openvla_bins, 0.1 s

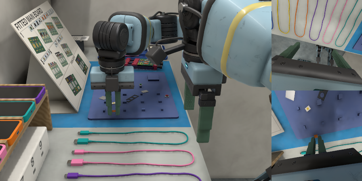R -61 54 831, 0 91 42, 100 -2 3, 10. L 114 53 573, 0 91 41, -4 -41 91, 110. Base. Camera 426, 0 -91 -41

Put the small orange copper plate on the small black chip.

133 118 142 128 131 129 18 128 128 128 128 128 128 255 128 128 128
